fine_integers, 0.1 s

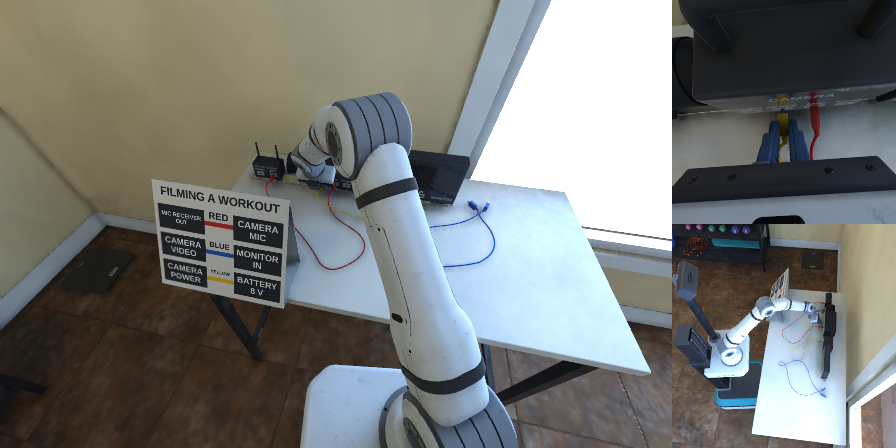R 717 248 901, 48 -8 -87, -15 -99 0, 10. Base. Camera 1 155 1520, 66 4 -75, 6 -100 0
71673,24841,90108,29930,-2298,7815,1050,0,0,0

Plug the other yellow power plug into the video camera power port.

72897,24622,90186,29911,-2308,7920,39,23,0,0
